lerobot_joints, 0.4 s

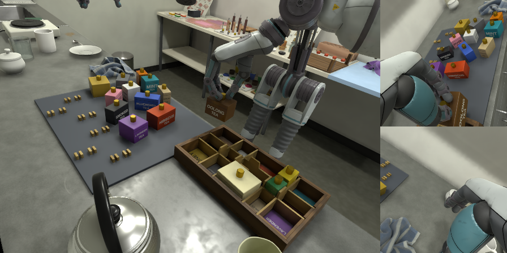R joints 18 68 12 108 66 -79 13, 591 -572 1163, 0 0 -100, 100 0 0, 119, tips 21 -14 152, 30 130 154, 6 130 155. L joints 88 59 -88 126 62 -53 29, 563 112 1062, 2 0 -100, -71 70 -1, 6, tips 22 -45 153, 34 -70 154, 8 -72 154. Torso joints 555. Base. Camera 1029 478 1339, -57 -59 -56, -76 64 10
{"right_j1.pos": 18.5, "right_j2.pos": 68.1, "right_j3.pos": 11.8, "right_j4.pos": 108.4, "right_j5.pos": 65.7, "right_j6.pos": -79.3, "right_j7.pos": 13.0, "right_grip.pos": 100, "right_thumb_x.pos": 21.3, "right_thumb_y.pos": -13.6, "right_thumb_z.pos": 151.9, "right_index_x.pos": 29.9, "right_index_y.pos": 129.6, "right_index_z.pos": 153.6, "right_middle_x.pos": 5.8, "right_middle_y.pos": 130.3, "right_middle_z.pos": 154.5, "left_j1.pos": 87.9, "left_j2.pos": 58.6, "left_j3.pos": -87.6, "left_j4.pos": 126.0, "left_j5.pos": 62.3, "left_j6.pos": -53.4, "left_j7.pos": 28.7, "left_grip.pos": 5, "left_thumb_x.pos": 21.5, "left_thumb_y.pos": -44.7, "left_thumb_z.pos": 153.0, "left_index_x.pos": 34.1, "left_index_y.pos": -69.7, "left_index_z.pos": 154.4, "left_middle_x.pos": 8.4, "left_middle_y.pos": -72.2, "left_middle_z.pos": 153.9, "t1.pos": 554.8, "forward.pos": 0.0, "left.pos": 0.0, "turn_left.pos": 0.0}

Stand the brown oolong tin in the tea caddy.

{"right_j1.pos": 18.6, "right_j2.pos": 68.2, "right_j3.pos": 11.8, "right_j4.pos": 108.3, "right_j5.pos": 65.7, "right_j6.pos": -79.4, "right_j7.pos": 13.0, "right_grip.pos": 100, "right_thumb_x.pos": 21.2, "right_thumb_y.pos": -13.5, "right_thumb_z.pos": 151.9, "right_index_x.pos": 30.0, "right_index_y.pos": 129.5, "right_index_z.pos": 153.6, "right_middle_x.pos": 5.7, "right_middle_y.pos": 130.2, "right_middle_z.pos": 154.5, "left_j1.pos": 88.2, "left_j2.pos": 63.0, "left_j3.pos": -90.1, "left_j4.pos": 122.8, "left_j5.pos": 72.2, "left_j6.pos": -46.8, "left_j7.pos": 11.3, "left_grip.pos": 0, "left_thumb_x.pos": 22.5, "left_thumb_y.pos": -52.9, "left_thumb_z.pos": 150.7, "left_index_x.pos": 32.9, "left_index_y.pos": -65.4, "left_index_z.pos": 152.8, "left_middle_x.pos": 8.3, "left_middle_y.pos": -68.5, "left_middle_z.pos": 152.3, "t1.pos": 554.1, "forward.pos": 0.0, "left.pos": -0.1, "turn_left.pos": 0.0}
